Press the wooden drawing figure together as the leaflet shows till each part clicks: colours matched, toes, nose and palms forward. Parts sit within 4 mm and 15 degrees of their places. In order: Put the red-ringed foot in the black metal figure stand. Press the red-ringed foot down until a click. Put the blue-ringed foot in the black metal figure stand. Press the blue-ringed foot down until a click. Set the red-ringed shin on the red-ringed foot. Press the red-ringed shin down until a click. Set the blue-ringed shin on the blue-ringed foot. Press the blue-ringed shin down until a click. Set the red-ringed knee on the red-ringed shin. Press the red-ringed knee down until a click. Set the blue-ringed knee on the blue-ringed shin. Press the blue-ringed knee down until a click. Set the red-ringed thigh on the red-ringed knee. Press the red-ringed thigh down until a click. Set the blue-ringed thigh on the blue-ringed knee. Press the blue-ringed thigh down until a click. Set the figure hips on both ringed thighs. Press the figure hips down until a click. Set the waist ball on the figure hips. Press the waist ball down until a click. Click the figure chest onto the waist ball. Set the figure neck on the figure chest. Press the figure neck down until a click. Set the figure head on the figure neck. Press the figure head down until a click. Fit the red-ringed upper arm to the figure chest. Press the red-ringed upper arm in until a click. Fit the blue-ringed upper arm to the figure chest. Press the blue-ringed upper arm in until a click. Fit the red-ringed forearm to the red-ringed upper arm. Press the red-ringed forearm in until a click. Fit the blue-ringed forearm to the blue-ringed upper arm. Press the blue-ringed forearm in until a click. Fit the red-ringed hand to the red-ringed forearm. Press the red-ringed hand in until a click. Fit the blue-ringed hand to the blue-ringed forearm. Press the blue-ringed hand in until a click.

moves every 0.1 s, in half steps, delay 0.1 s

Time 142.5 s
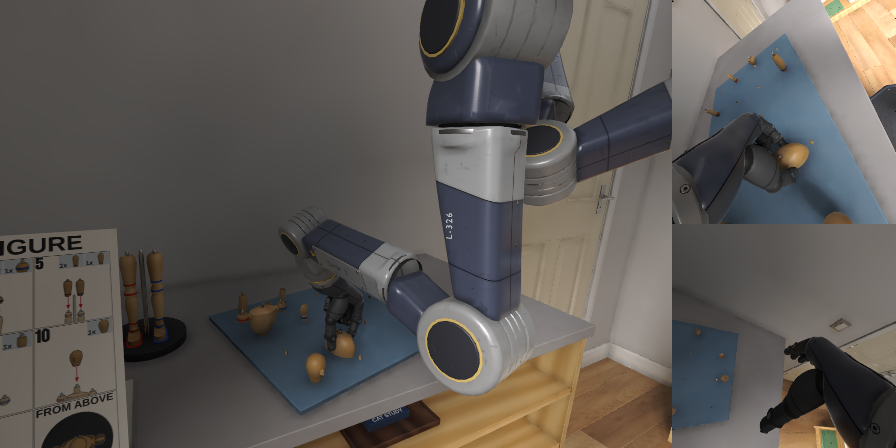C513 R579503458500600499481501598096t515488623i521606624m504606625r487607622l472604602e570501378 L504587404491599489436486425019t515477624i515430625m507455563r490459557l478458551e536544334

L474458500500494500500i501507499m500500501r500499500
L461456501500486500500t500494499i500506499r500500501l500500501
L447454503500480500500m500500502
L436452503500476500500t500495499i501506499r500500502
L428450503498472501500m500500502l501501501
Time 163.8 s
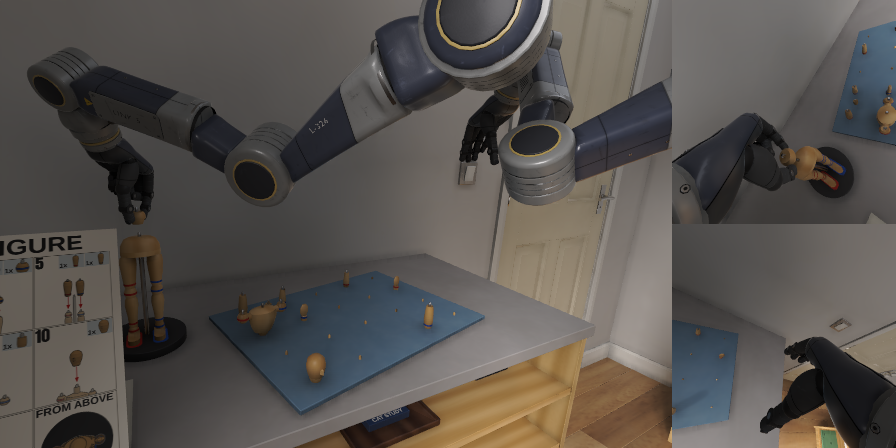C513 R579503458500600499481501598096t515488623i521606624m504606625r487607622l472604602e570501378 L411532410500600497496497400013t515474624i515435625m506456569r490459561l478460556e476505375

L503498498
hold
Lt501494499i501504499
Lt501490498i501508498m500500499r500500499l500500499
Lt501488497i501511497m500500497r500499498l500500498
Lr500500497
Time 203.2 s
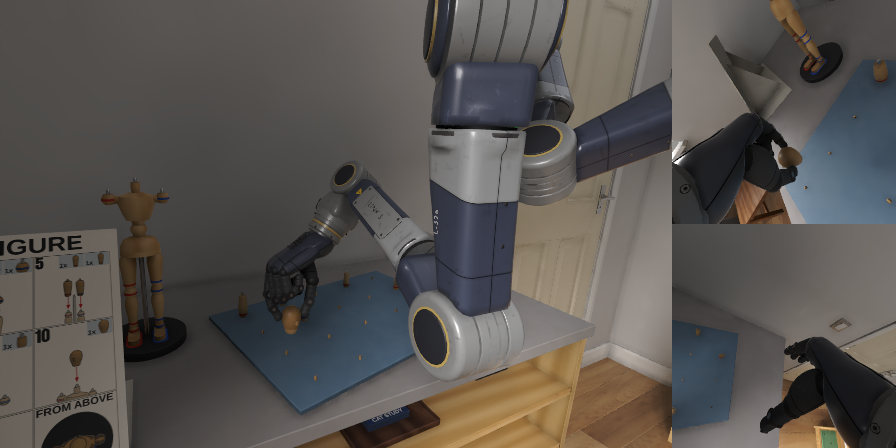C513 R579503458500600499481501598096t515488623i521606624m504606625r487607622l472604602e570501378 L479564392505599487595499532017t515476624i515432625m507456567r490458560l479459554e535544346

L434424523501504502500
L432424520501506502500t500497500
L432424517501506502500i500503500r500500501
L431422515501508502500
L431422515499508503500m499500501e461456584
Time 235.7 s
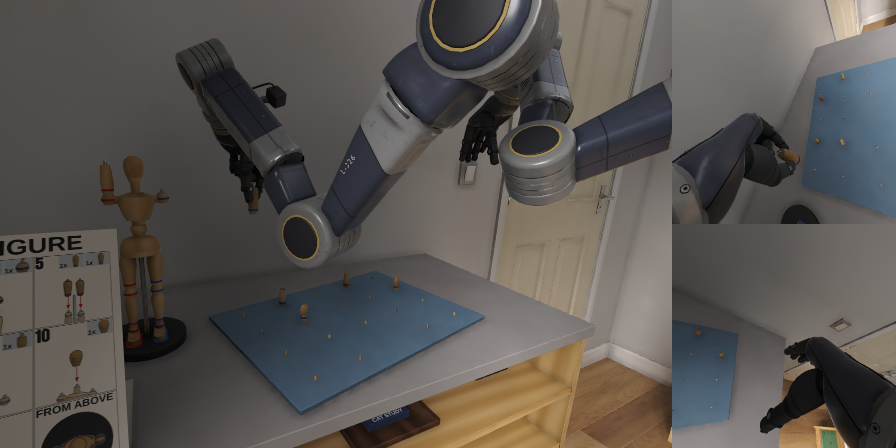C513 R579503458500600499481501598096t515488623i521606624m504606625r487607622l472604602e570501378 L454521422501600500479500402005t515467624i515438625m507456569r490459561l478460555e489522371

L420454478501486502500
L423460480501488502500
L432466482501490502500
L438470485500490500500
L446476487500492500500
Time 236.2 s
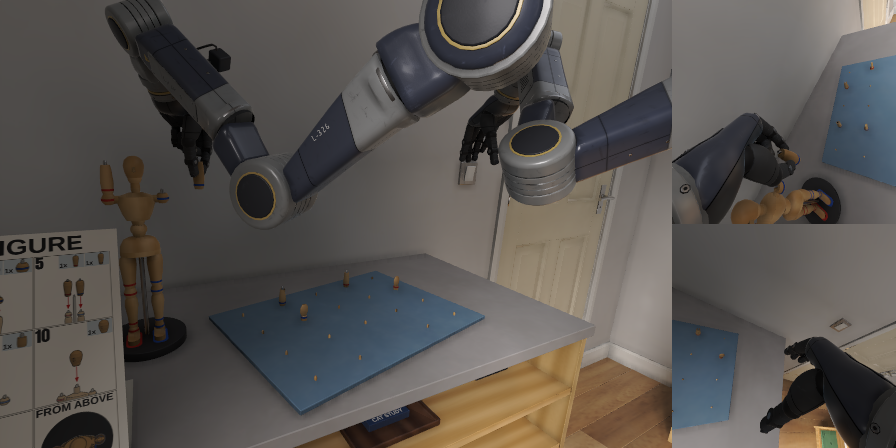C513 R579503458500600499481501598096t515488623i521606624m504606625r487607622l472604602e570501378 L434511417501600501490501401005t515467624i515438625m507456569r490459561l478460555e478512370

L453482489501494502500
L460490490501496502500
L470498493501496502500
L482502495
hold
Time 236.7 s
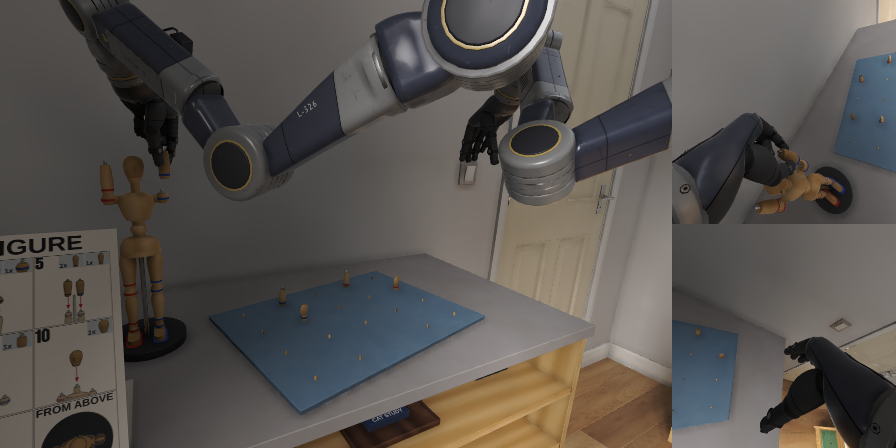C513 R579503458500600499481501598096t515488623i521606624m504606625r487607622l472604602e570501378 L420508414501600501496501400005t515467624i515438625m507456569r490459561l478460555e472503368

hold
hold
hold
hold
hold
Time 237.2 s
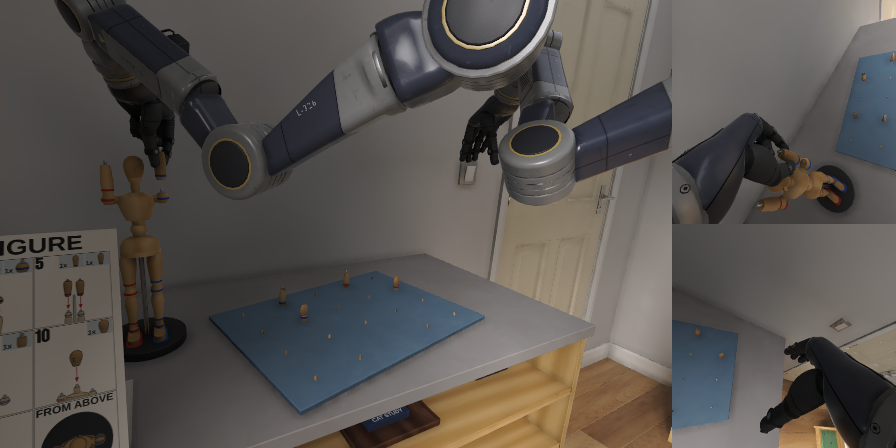C513 R579503458500600499481501598096t515488623i521606624m504606625r487607622l472604602e570501378 L420508414500600501496501400005t515467624i515438625m507456569r490459561l478460555e472503368

hold
Lt500495499i501505499r500500501l501500501
Lt501490498i502510498m500500499r500500499l501500500
Lt501488497i502512497m500500497r500499497l501499498
hold
Lt501488496i501512496m500500497r500499497l500499498
Lm500500497r500499497l500500498
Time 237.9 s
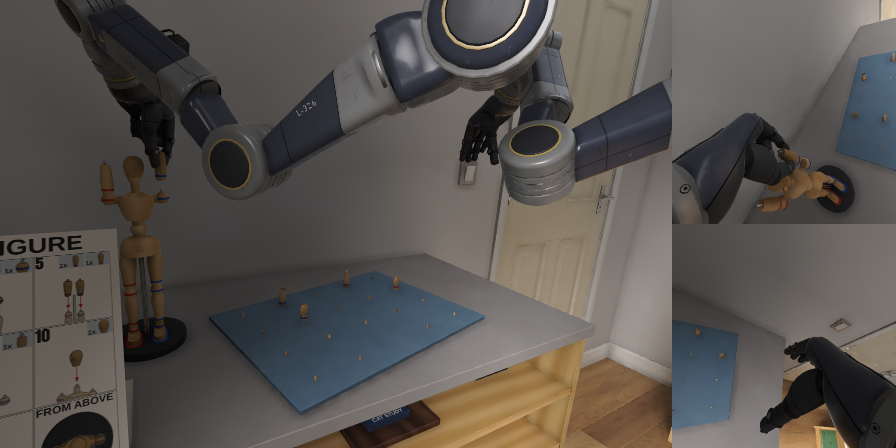C513 R579503458500600499481501598096t515488623i521606624m504606625r487607622l472604602e570501378 L420508414500600501496501400004t515466624i516439626m507456566r490458559l479459554e472503368

L505498497l500499498
L505506497504500500500
L504514495509500499500m500499499l500499499
L503514493
L502512496
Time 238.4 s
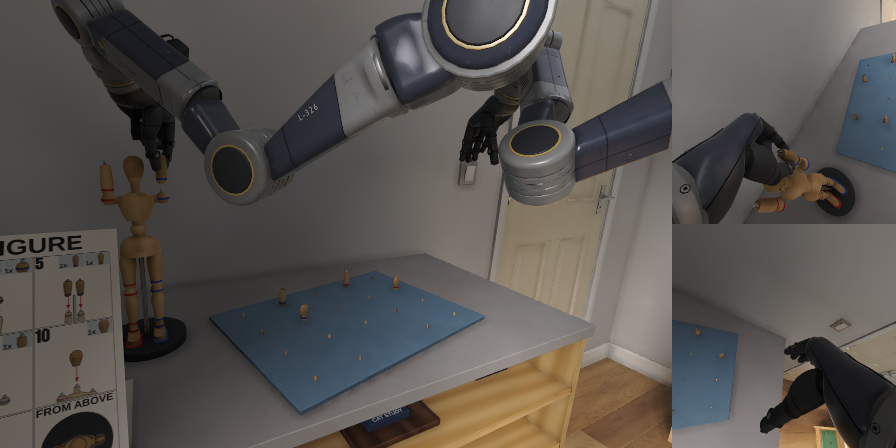C513 R579503458500600499481501598096t515488623i521606624m504606625r487607622l472604602e570501378 L420510414501600504496504400004t515466624i515439625m507456564r490457556l478458551e473505368

L503510498
L503508498
L503508498
L503508498
L503504498
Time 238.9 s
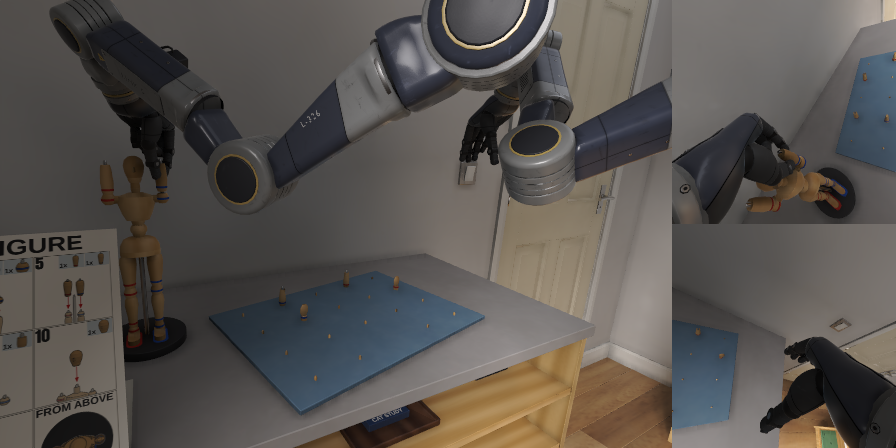C513 R579503458500600499481501598096t515488623i521606624m504606625r487607622l472604602e570501378 L420513414501600505496505400004t515466624i515439625m507455563r490457556l478458551e474508367

hold
hold
L502502499t501491497i501509497
Lt500497499i500503499
Lt500501500i500499500
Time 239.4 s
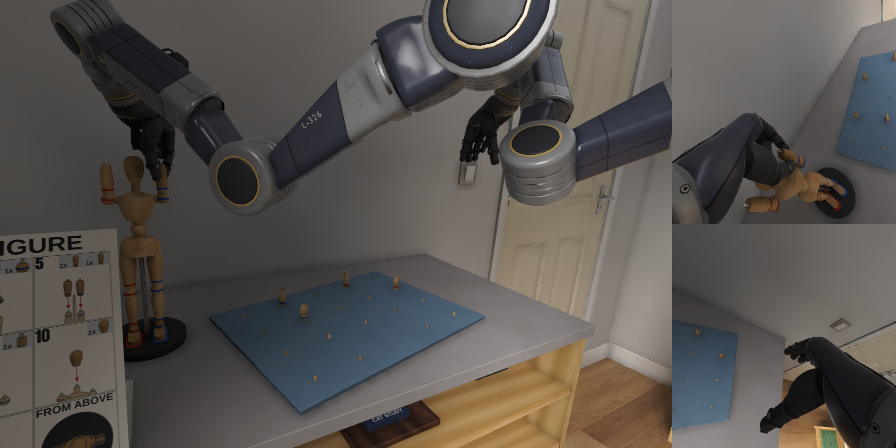C513 R579503458500600499481501598096t515488623i521606624m504606625r487607622l472604602e570501378 L420513414501600505496505400004t515466624i515439625m507455563r490457556l478458551e474508367

Lt500502500i500498500
Lt500503500i500497500
Lt500504500i500496500
hold
Li500499500m500502503r500501502l501502502
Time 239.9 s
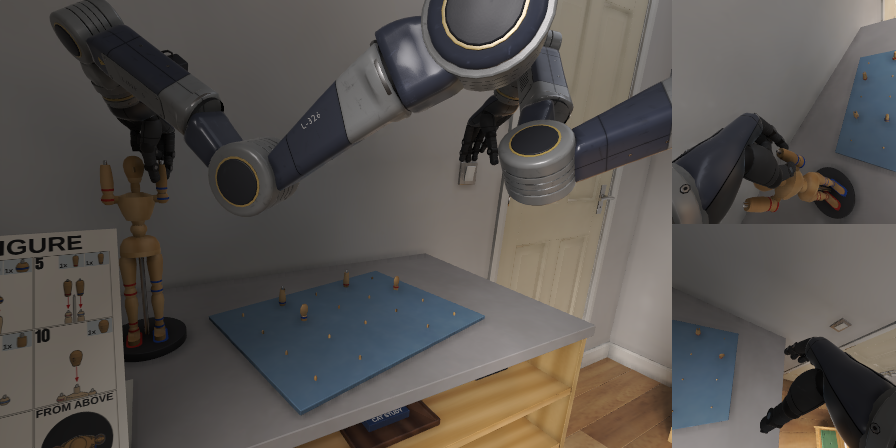C513 R579503458500600499481501598096t515488623i521606624m504606625r487607622l472604602e570501378 L420514414501600505496505400011t515471624i515434625m507455563r490457556l478458551e474508367

L503492498i500501500m500500506r500502506l500501503
L504468500494500499500m499500506r500501505l500502506
L503446501490500499500m500502505r500501503l500500504
L503458501m500501505r500500502l500500502
L504484500497500502500r500500502l500500502
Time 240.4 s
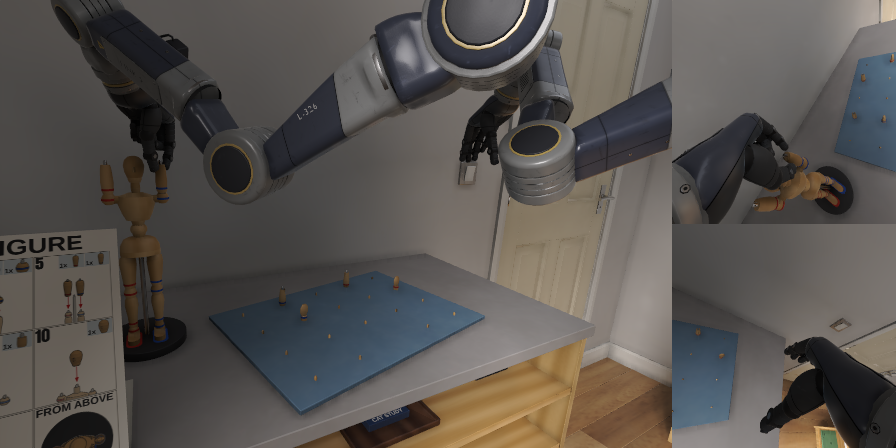C513 R579503458500600499481501598096t515488623i521606624m504606625r487607622l472604602e570501378 L420507414501600501496501400011t515472624i515434626m507457570r490459562l478460557e471502369

L503496498498500501500
Lt500496500i500505500m499499502r500501503l501501502
Lt500495500
L503500498i500506500
Lt501500500i500502500
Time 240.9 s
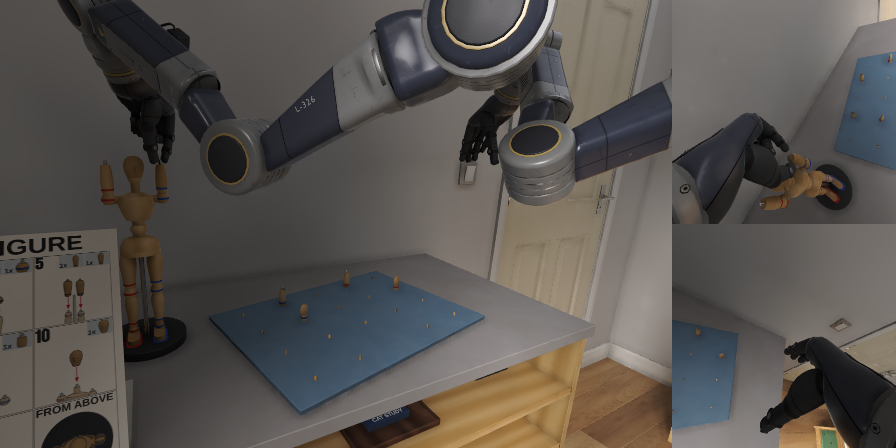C513 R579503458500600499481501598096t515488623i521606624m504606625r487607622l472604602e570501378 L420506414501600500496500400006t515468624i515438626m506456574r490460565l479461559e471502369

Lt501496499i501506498m500500499
Lt500498500i500501500m500501500
Lt500497499i500503499
Lt500495498i501506498m500500498r500499498l500500498
L503500498t500499500i500502500m500499500r500500501l500500501
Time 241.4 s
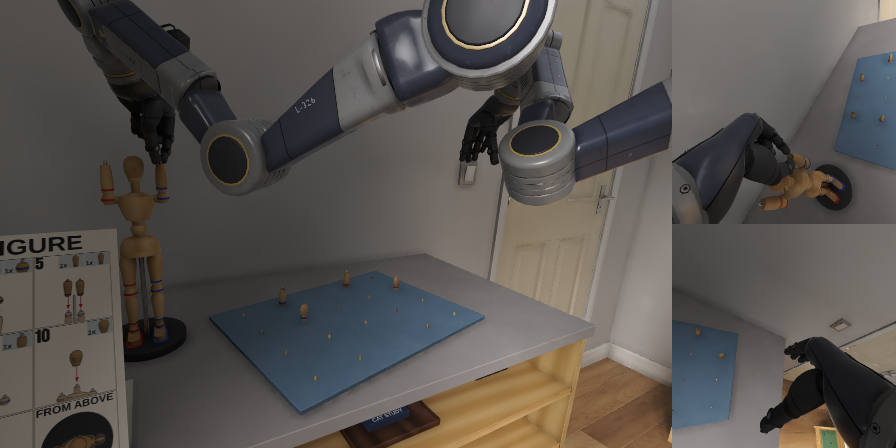C513 R579503458500600499481501598096t515488623i521606624m504606625r487607622l472604602e570501378 L420506414501600500496500400000t515465624i516443625m506457574r490460566l479461559e471502369

L503502498t500499501i500500501m500500501r500500501l500500501
L503504498t500503501i500496501m500500501
L504506500t500496499i500504499m500500499r500500499l500500499
L504508500t501492498i501508498m500500497r500500497l501500497
L504516500t501494499i501506499m500500497
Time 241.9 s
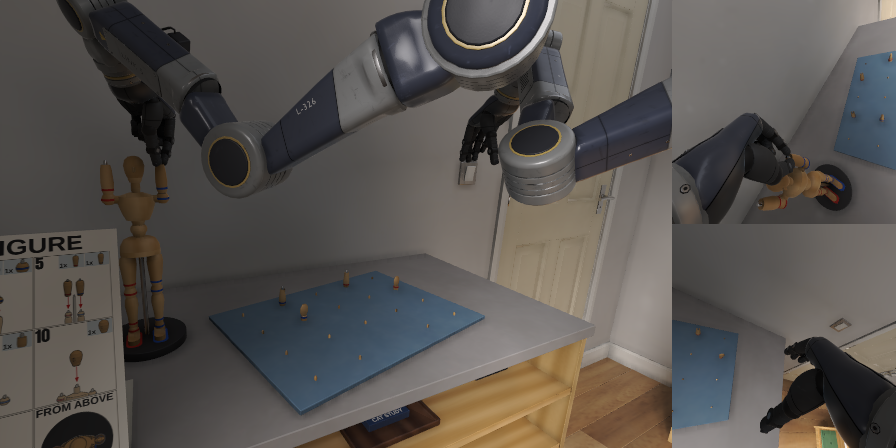C513 R579503458500600499481501598096t515488623i521606624m504606625r487607622l472604602e570501378 L421508414501600500496500400000t515464624i516445625m506456574r490460566l479461559e471503369

L504524500t500494498i501506498m500500497r500500497l501500497
L503524498t500492497i501507497m500500497r500500497
Lt500491497i501508497m500500497l500500498
Lt501490497i502509497m500500497r499500497l500500498
Lm500500497l500499498
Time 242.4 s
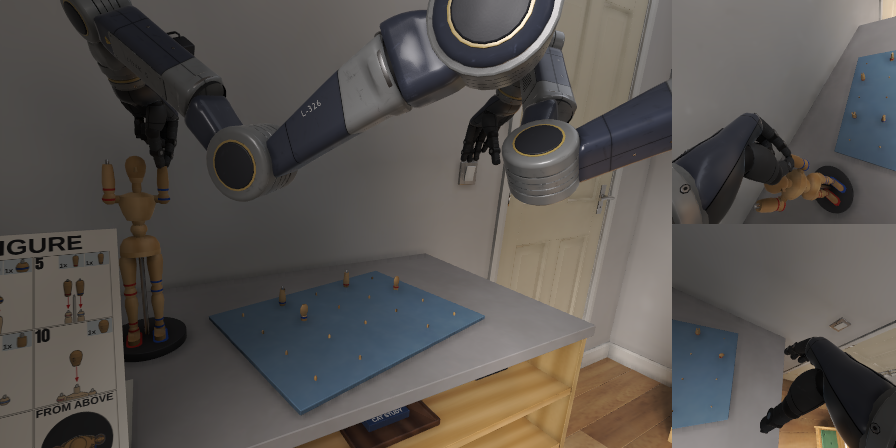C513 R580503458500600500481500598096t515488623i521606624m504606625r487607622l472604602e570501378 L421508415500600501496501400000t515463623i517447624m506456569r491460561l479461555e472504369

L500518496r500500498l500500498
L498508494t500493498i500505498m500500501r500500501l501500500
L497496495t499499500i499498500m500499503r500499504l501501502
L498490497t499504501i498493501m500500505r500500504l500500506
L504484495i499492501m500500503
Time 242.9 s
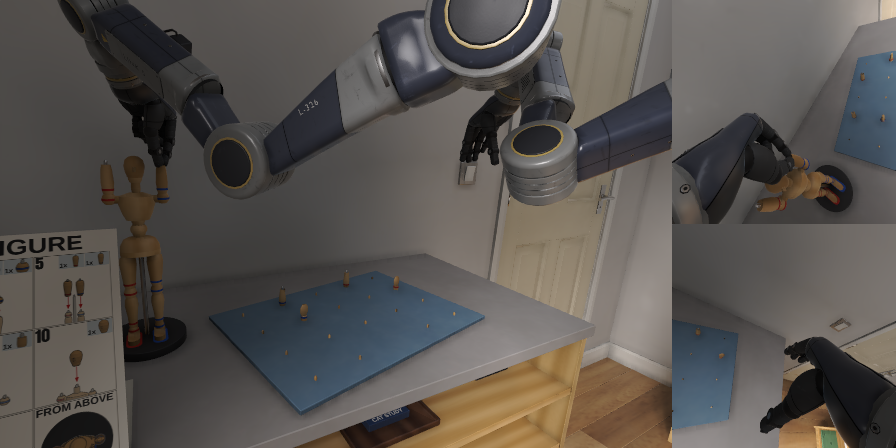C513 R579503458500600499481501598096t515488623i521606624m504606625r487607622l472604602e570501378 L421508415501600500496500400000t515463624i517447624m506456568r490460561l479461554e472503369

L515474498t500504501i499493501m500500502r500500502
L527472502t500502500i500497500m500500502r500500502
L540486510500498500500r500500502
L549504521500496500500t500503500i500497500m500500502r500500502
L554518532501494502500t500507500i499493500
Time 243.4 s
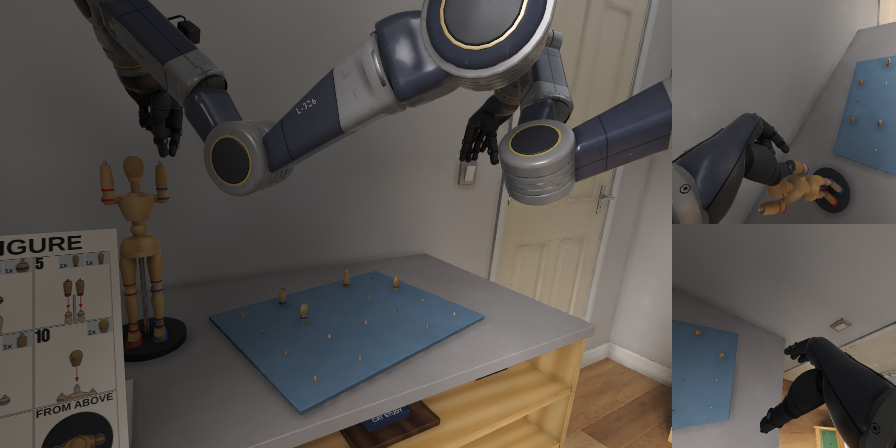C513 R579503458500600500481500598096t515488623i521606624m504606625r487607622l472604602e570501378 L426503416501600500497500400005t515467624i516439625m506456573r490460565l479461559e474505371

L557526537501490502500t500506500i499494500m500501501
L562532541499488503500
L568538544499486503500
L573544548499482503500
L574546553499482503500
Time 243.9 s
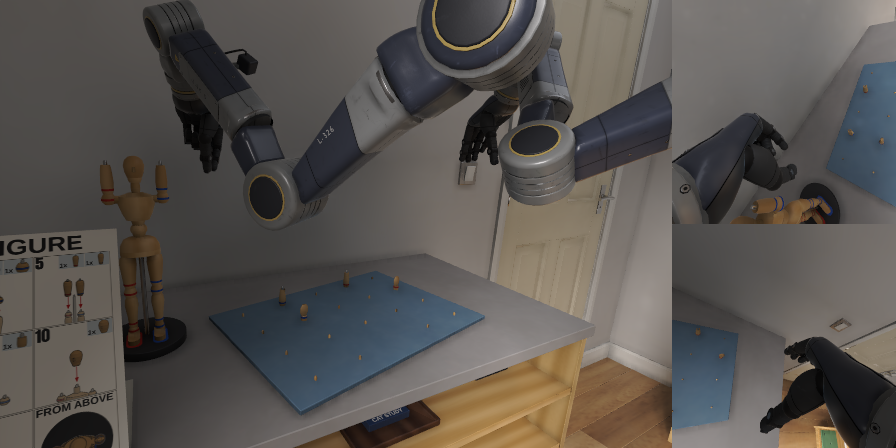C513 R579503458500600499481501598096t515488623i521606624m504606625r487607622l472604602e570501378 L443513428498600500508500400013t515473624i515433625m506457574r490460566l479461559e488519375

L575548554499482503500
L574550553500480504500
L572552554500478504500
L572552554500478504500
L573552551499480506500
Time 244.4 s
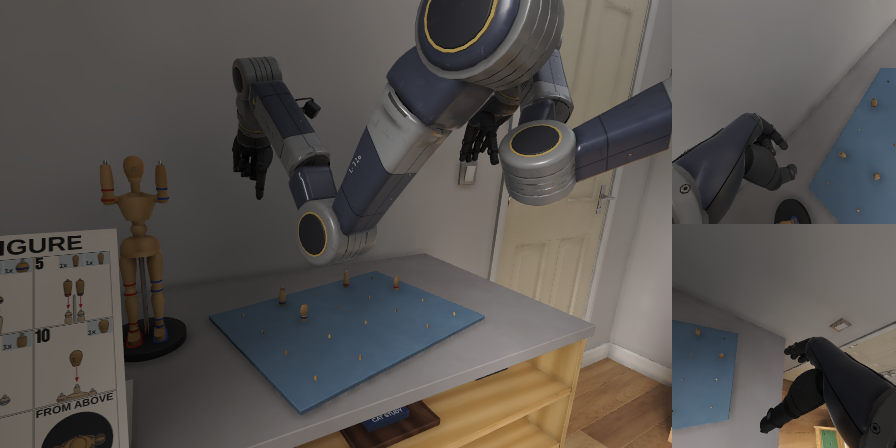C513 R579503458500600499481501598096t515488623i521606624m504606625r487607622l472604602e570501378 L463527444495600498528500404014t515474624i515433625m506457574r490460566l479461559e504530375

L571554552498480504500
L569554553499478503500
L571554552500478504500
L571556552498480504500
L569556553498480504500
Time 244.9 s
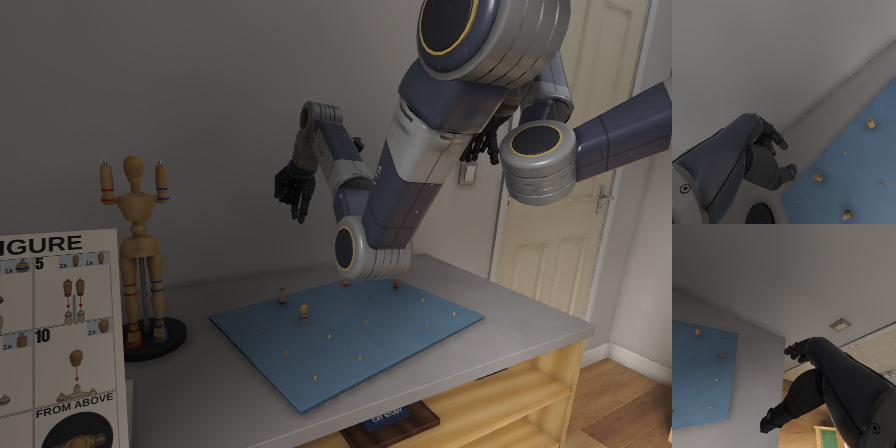C513 R579503458500600499481501598096t515488623i521606624m504606625r487607622l472604602e570501378 L480541457492600496545500411014t515474624i515433625m506457574r490460566l479461559e514533375

L566556553500480504500
L564556549499482503500
L561552544499484503500
L555550541499486503500
L549546536501488502500
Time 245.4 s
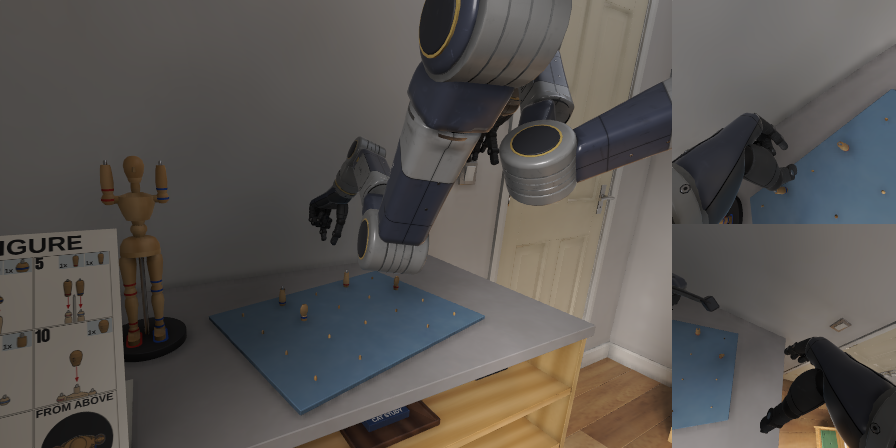C513 R579503458500600499481501598096t515488623i521606624m504606625r487607622l472604602e570501378 L499559473490599492561500421014t515474624i515433625m506457574r490460566l479461559e522531382

L543542530501490502500
L535536525500492500500
L529532520500494500500
L520528513
L513524509
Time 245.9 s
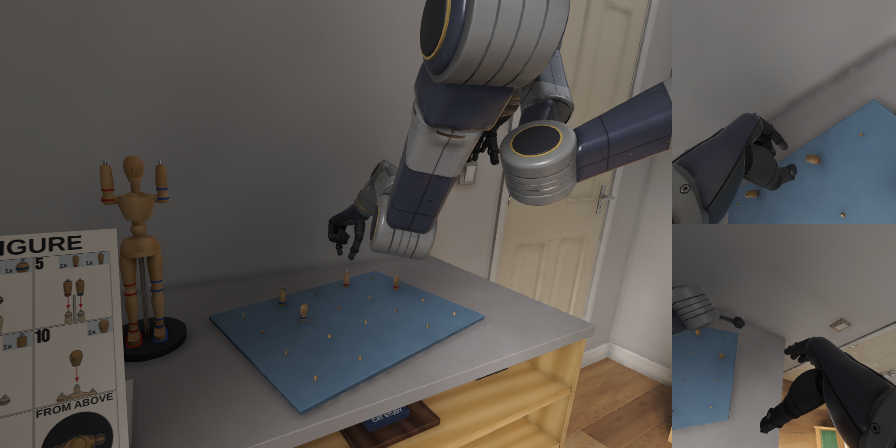C513 R579503458500600499481501598096t515488623i521606624m504606625r487607622l472604602e570501378 L509570481490599490568500426014t515474624i515433625m506457574r490460566l479461559e526527387

L509512504
L504502500
hold
hold
hold
hold
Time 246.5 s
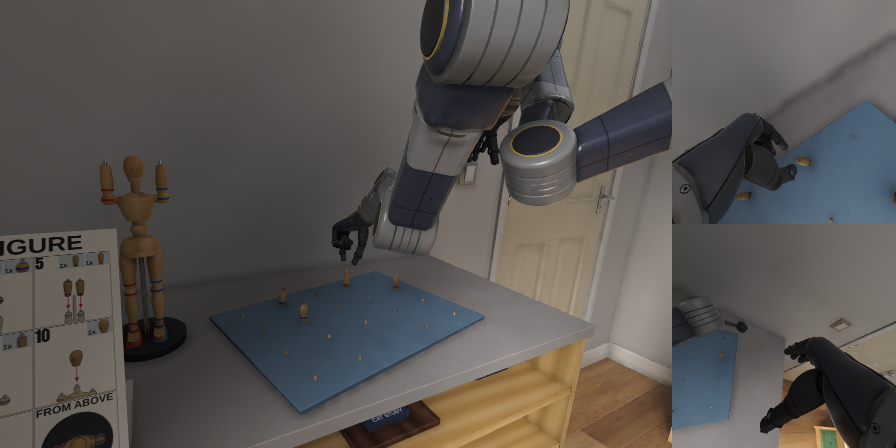C513 R579503458500600499481501598096t515488623i521606624m504606625r487607622l472604602e570501378 L510573482490599491568500426014t515474624i515433625m506457574r490460566l479461559e527527388

L498498497
hold
hold
hold
L502520496
L501542497
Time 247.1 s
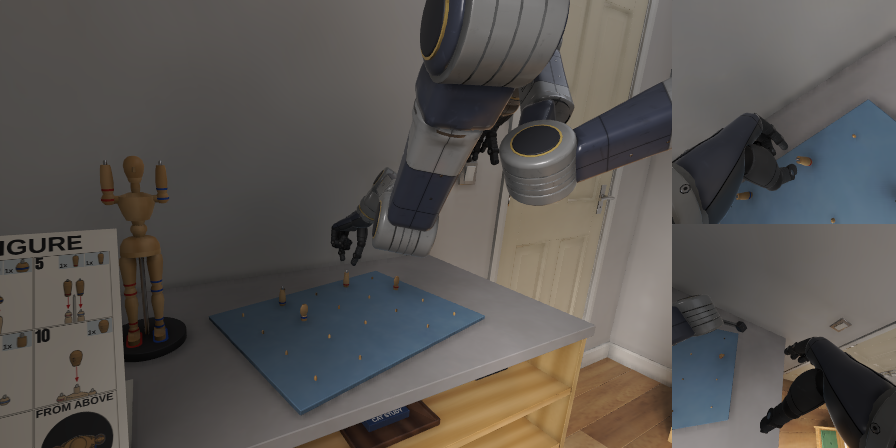C513 R579503458500600499481501598096t515488623i521606624m504606625r487607622l472604602e570501378 L510573482490599491568500426014t515474624i515433625m506457574r490460566l479461559e527527387

L500546496
L500540496
L501530497
L501516497
L501504497
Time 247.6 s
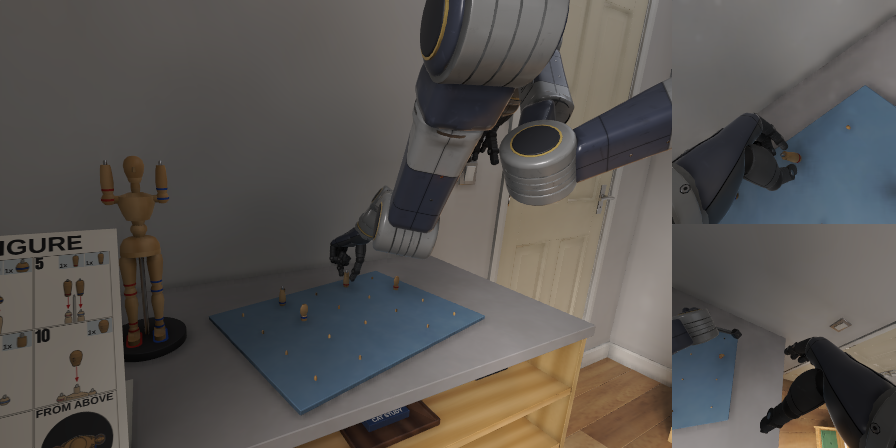C513 R579503458500600499481501598096t515488623i521606624m504606625r487607622l472604602e570501378 L509584481490599491568500426014t515474624i515433625m506457574r490460566l479461559e527528387

hold
hold
Lt500495500i500504500
hold
Lt500495500i500505500
Lt500496500i500505500
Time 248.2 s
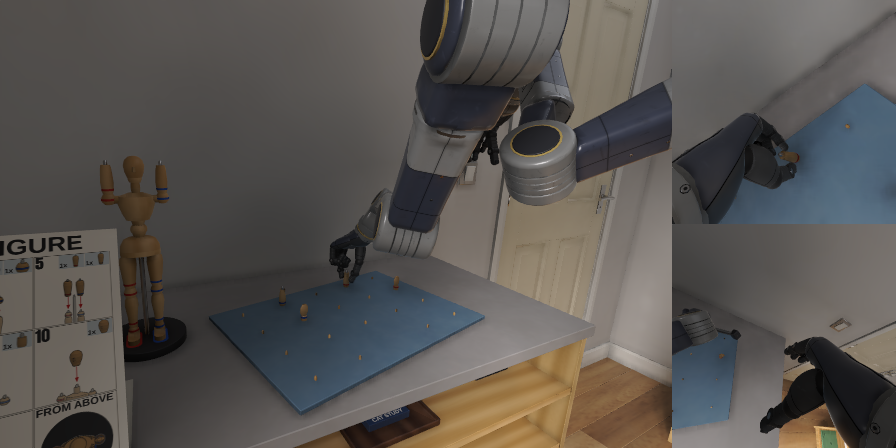C513 R579503458500600499481501598096t515488623i521606624m504606625r487607622l472604602e570501378 L509585481490599491568500426009t515470624i515436625m506457574r490460566l479461559e527528387

Lt500496500i501505500
Lt500496500i501505500
Lt500498499i500503499
Lt501494498i501507498m500500498r500499498l500500499
Lt501490496i502510496m500500497r500500497l500500497
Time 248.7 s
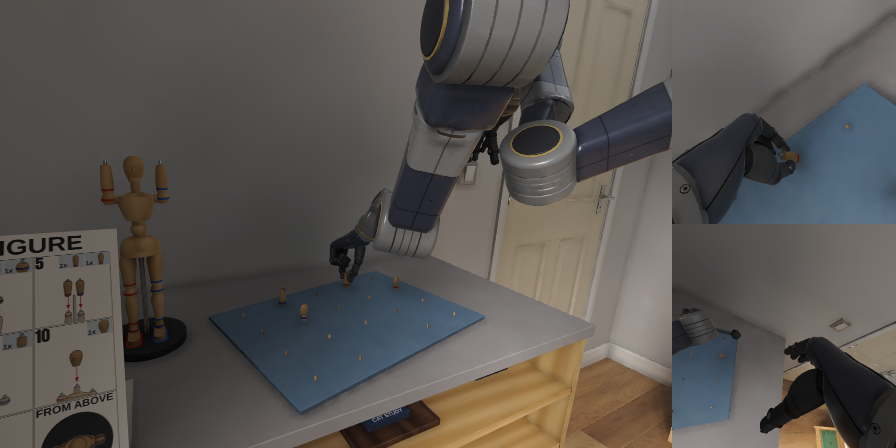C513 R579503458500600499481501598096t515488623i521606624m504606625r487607622l472604602e570501378 L509585481490599491568500426004t515467625i516440626m506457574r490460566l479461559e527528387

Lt501489496i502510496m500500497l501500497
Lt501488496i501511496m500500497r500500497
Lt501489497m500500497r500500497l501499498
Lm500500497r500500497l500500498
Lm500500497r500500497l500500498
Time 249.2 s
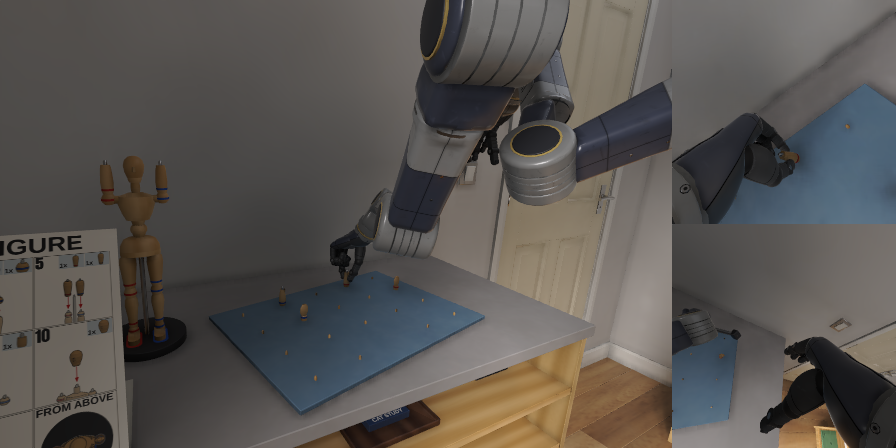C513 R579503458500600499481501598096t515488623i521606624m504606625r487607622l472604602e570501378 L509585481490599491568500426002t515466624i516441625m506456569r491460561l479460555e527528387

Lm500500497r500500497l500500498
L502492499t501491498i501508498m500500497l500499498
L502478499t501493498i501507498m500500497r499499498l500499498
L500464496t501494499i501506499m500499498
L494458490t501495499i501505499m500499500r499498500l500499500
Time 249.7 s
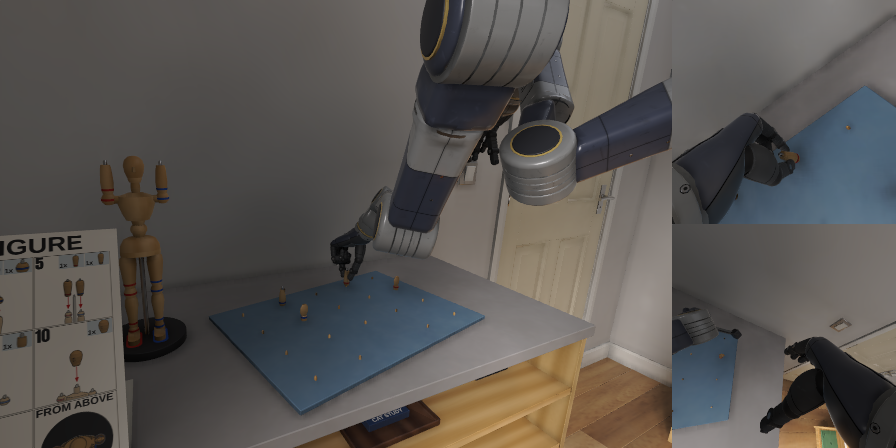C513 R579503458500600499481501598096t515488623i521606624m504606625r487607622l472604602e570501378 L509582481490599491567500426003t515466624i516440625m507456565r490460558l479459552e527528387

L486452485t501496499m500500501l500500501
L478448481498498501500m500500502r500499502l500500502
L468442475498496501500i500504499m500500502l501501502
L460438471500496500500t500496499m500500503r500500502
L454434465500496500500l501501501
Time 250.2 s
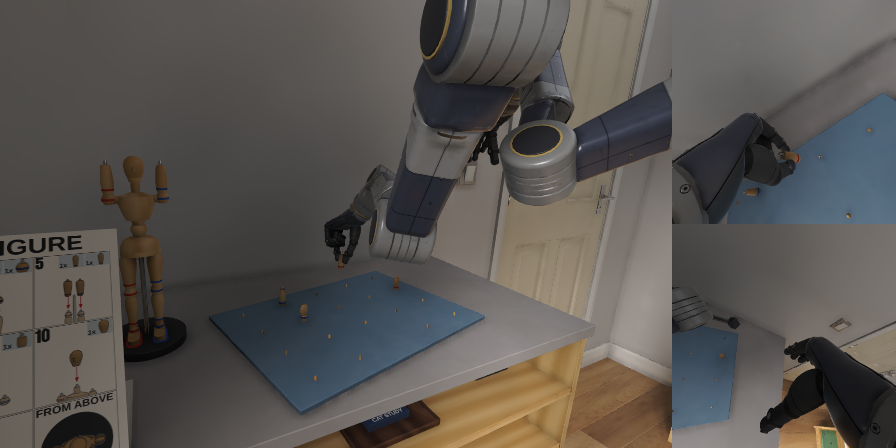C513 R579503458500600499481501598096t515488623i521606624m504606625r487607622l472604602e570501378 L504569477490599490569500427004t515467624i516440626m507456566r490458559l478459554e525530384

L448432459500496500500r500501501
L443430455500496500500t501497499m500500501l500500501
L439430453500494500500r500500501e472498494
L437432453498494501500
L437432453498496501500
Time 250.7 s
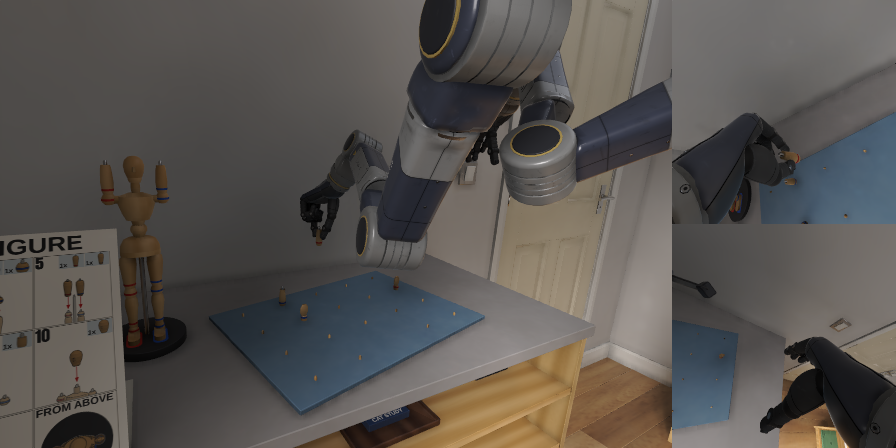C513 R579503458500600499481501598096t515488623i521606624m504606625r487607622l472604602e570501378 L487549465491599491572500431004t516467624i515440626m507456569r490459561l479460555e518531380

L437434453500494500500m500500501
L436436451500494500500
L436436451500494500500
L435438449500494500500
L432440449500494500500
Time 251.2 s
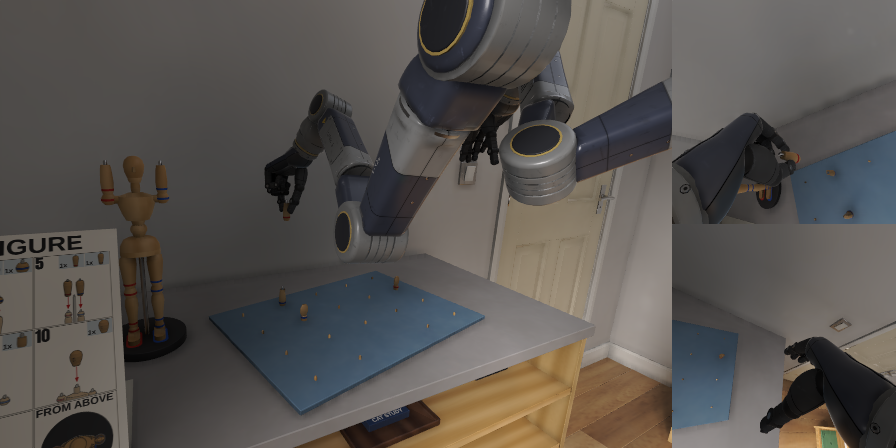C513 R579503458500600499481501598096t515488623i521606624m504606625r487607622l472604602e570501378 L468531452491599491576501435004t516467624i516440626m507456570r490459561l478460555e510528381

L432440449500494500500
L432440449501494502500
L432442449501494502500
L432444449498494501500
L431446447498494501500
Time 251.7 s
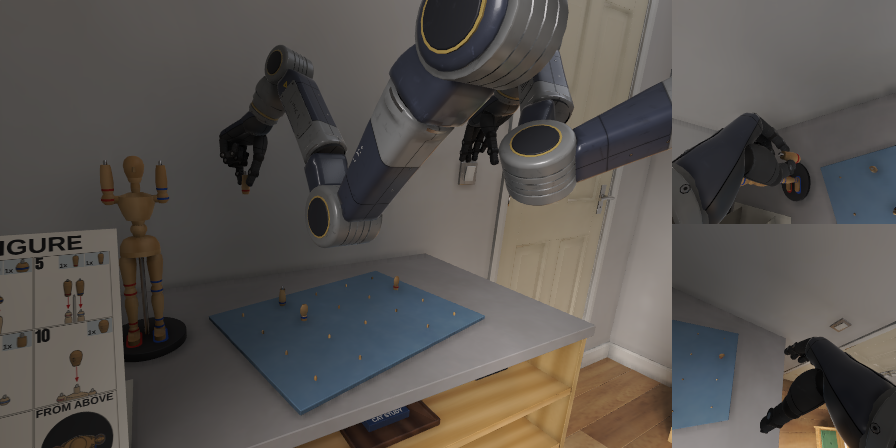C513 R579503458500600499481501598096t515488623i521606624m504606625r487607622l472604602e570501378 L448515438491599491579501439004t516467624i515440626m507456570r490459561l478460555e499521383

L430448445500494500500
L430450445500494500500
L429452443501496502500
L427454445501496502500
L431460447500494500500
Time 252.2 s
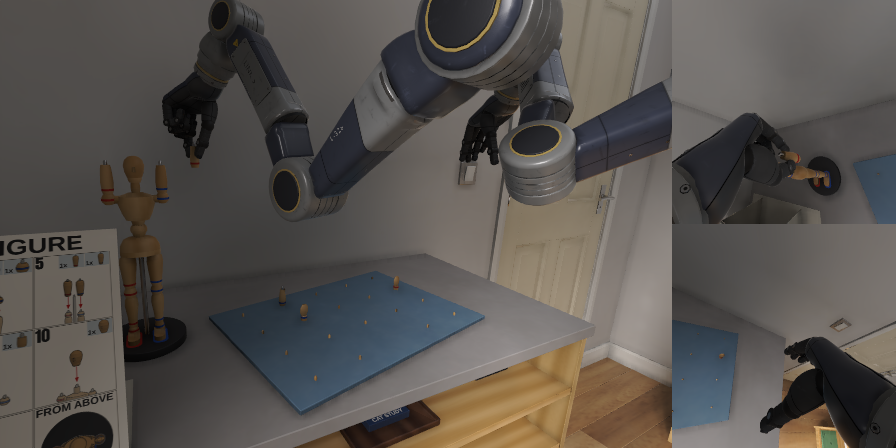C513 R579503458500600499481501598096t515488623i521606624m504606625r487607622l472604602e570501378 L429503424492599490582501443004t516467624i515440626m507456570r490459561l478460555e488513383

L436466451
L442474454501496502500
L447482458t499497500r500500501
L452488462501498502500
L460496466
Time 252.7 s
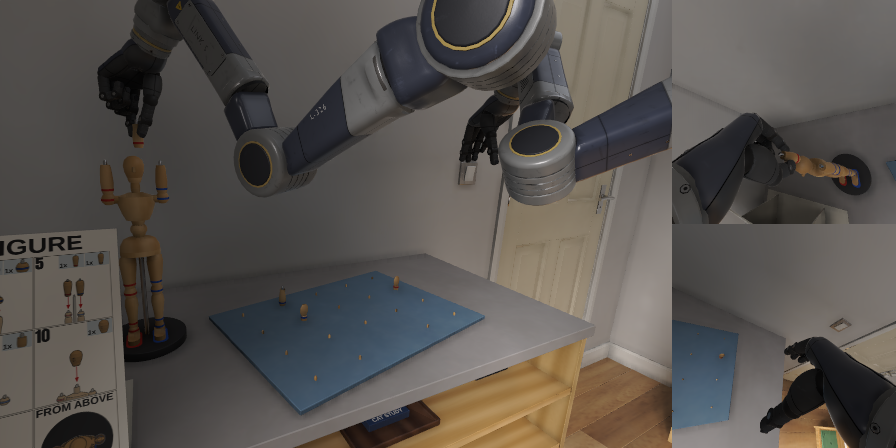C513 R579503458500600499481501598096t515488623i521606624m504606625r487607622l472604602e570501378 L411495411493599490584501446004t516467624i516440626m507456570r490459561l478460555e478503379

L468504473
L477510479
L487510487
L496504493
Lt501496499
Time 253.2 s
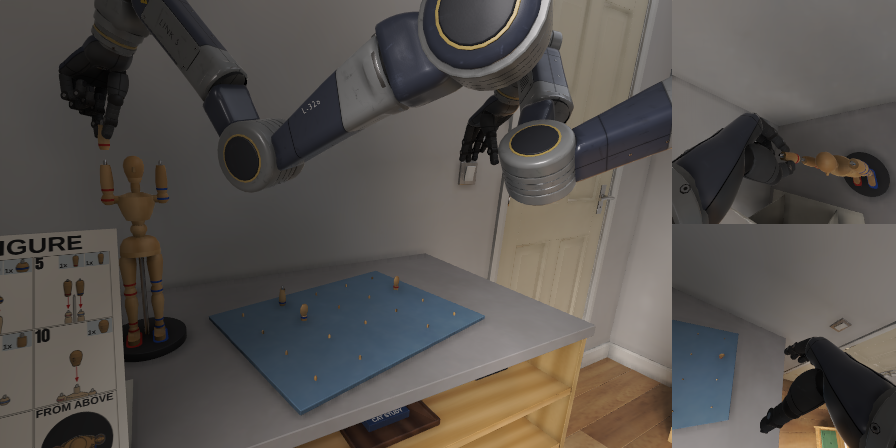C513 R579503458500600499481501598096t515488623i521606624m504606625r487607622l472604602e570501378 L402496405492599490584501446004t515467625i516440626m507456570r490459562l478460555e474502375

hold
hold
hold
hold
L506498498
hold
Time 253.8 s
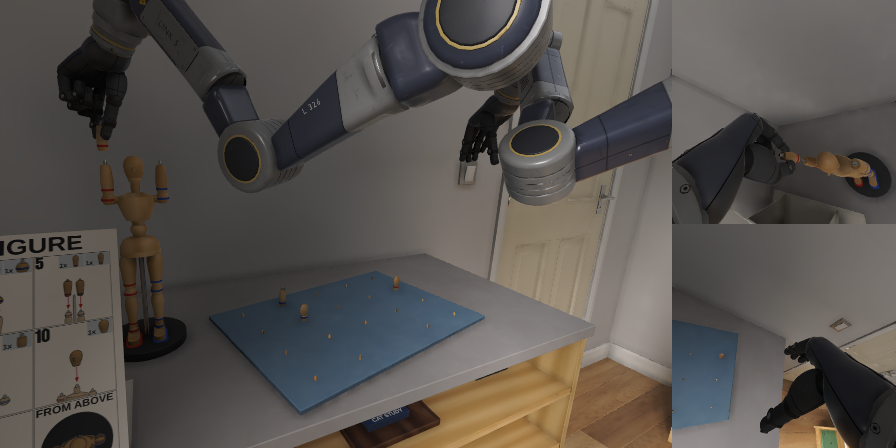C513 R579503458500600499481501598096t515488623i521606624m504606625r487607622l472604602e570501378 L401496405492599490584501446004t515467625i516440626m507456570r490459562l478460555e475502375

hold
hold
Lt501492498i501507498
Lt502488496i502511496m500500498r500500498l500500499
Lm500500497r500500497l500499498
Lt502487496i502513496
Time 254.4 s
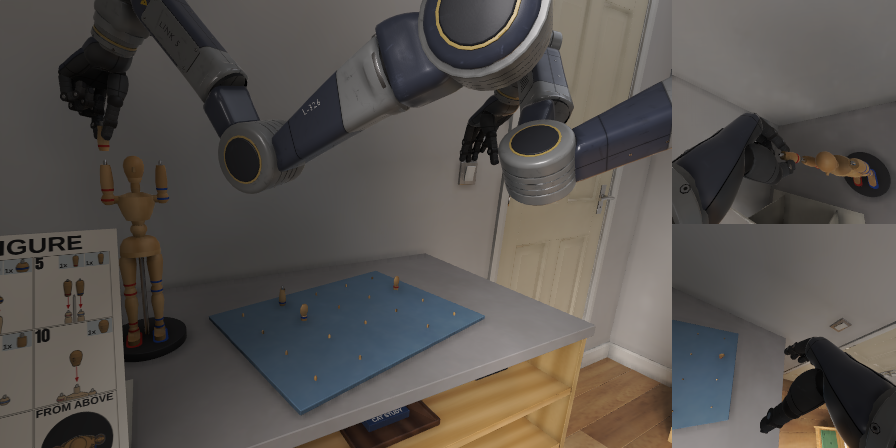C513 R579503458500600499481501598096t515488623i521606624m504606625r487607622l472604602e570501378 L402497405492599490584501446003t515466624i516441626m507456569r490459561l478460555e475502375

Lm500500497r500499497l501499498
Lm500500497l500499498
L503498498
L501506497i502512496m500499498r500499498l500500498
L501514497
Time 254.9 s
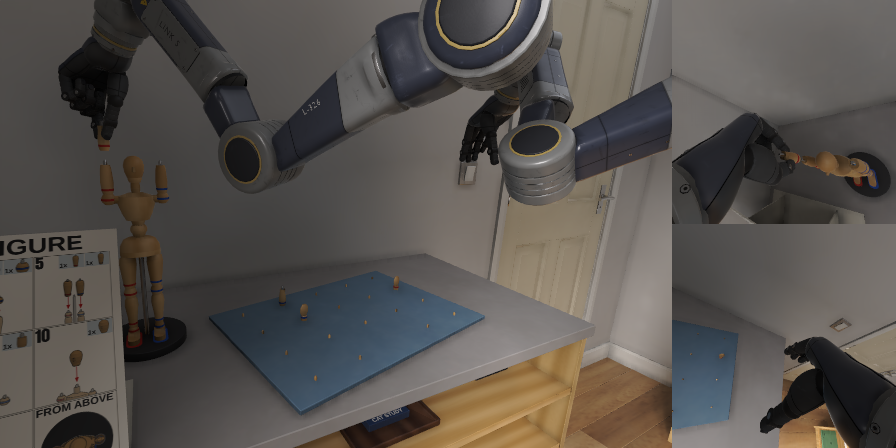C513 R579503458500600499481501598096t515488623i521606624m504606625r487607622l472604602e570501378 L402497405492599490584501446003t515466624i516441626m507456564r490458557l478458552e475502375

L502516499499500498500
L502514499
L503512498
L503510498
L503508498
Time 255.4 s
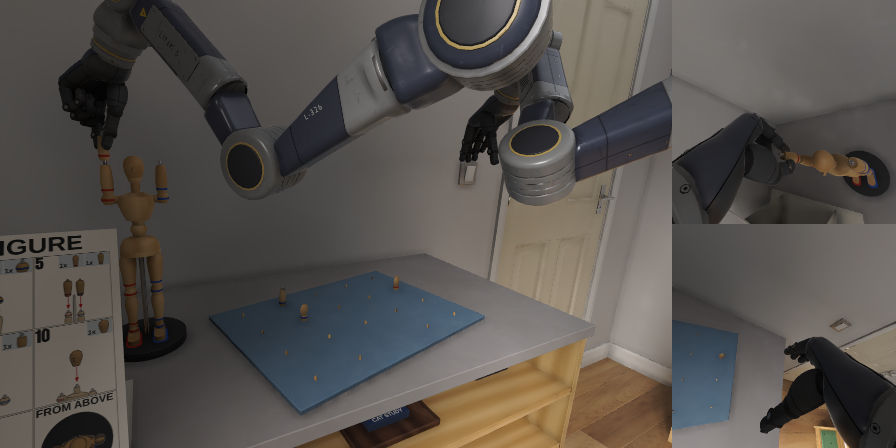C513 R579503458500600499481501598096t515488623i521606624m504606625r487607622l472604602e570501378 L401501405493599490584500446003t515466624i516441626m507455563r490457556l478458551e476504375

L503506498
L503502498
L503502498
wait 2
Lt501494498i501506498
Lt501500500i500501500
Lt500502500i500499500
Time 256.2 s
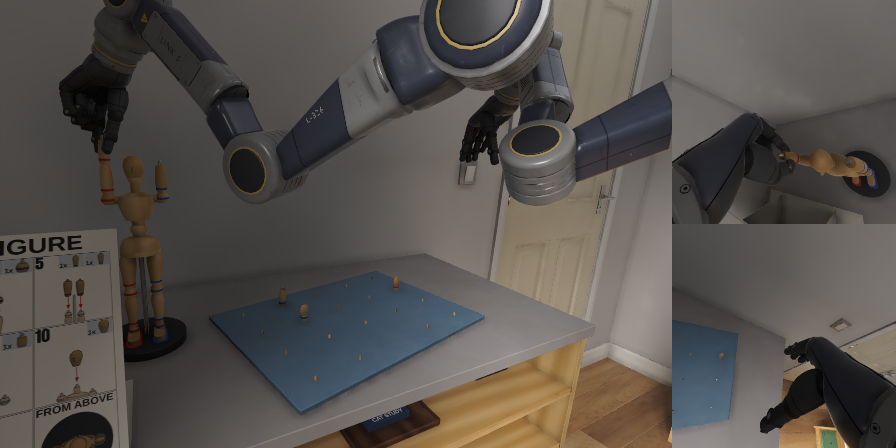C513 R579503458500600499481501598096t515488623i521606624m504606625r487607622l472604602e570501378 L401502405493599490584501446003t515466624i516441626m507455563r490457556l478458551e476505374

Lt500503500i500497500
Lt500503500i500496500
Lt500504500i499495500m500500502r500501502l500501501
Lt500502500m500503504r500502504l501502505
Li500499500m500501504r500501503l500501504
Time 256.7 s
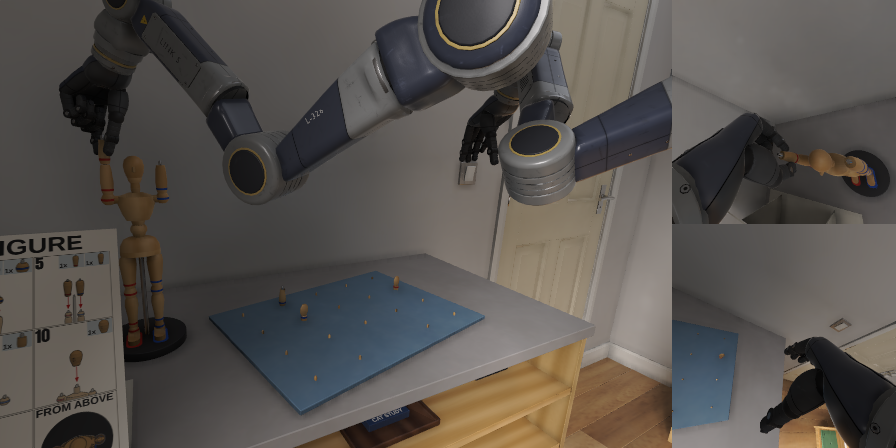C513 R579503458500600499481501598096t515488623i521606624m504606625r487607622l472604602e570501378 L401503405493599490584500446010t515471625i515436626m507455564r490457556l478459551e476505374

Lm500502505r500501506l500501503
Lm500502504l500501504
L503484498t500499500i500501500m499501504r500501505l501501504
L503460498r500500502l501500504
L503456498t500494500i500506500m499498504r500500502
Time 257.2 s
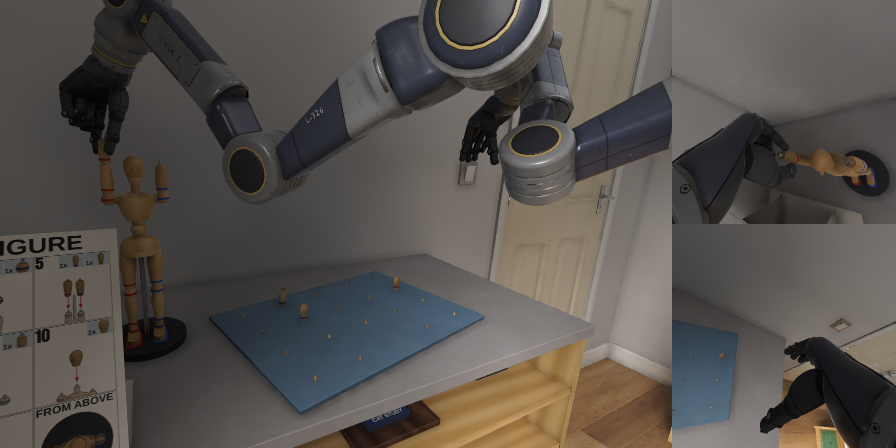C513 R579503458500600499481501598096t515488623i521606624m504606625r487607622l472604602e570501378 L401501405493599490584500446009t515471625i515435626m506458571r490460565l479461558e475503375

L503476498
Lt500498500i500504499m500499502
Lt500494498i501507497m500500499r500500499l500500499
Lt500499500i500501500m501500500r499500500l500500499
L503500498l500501500
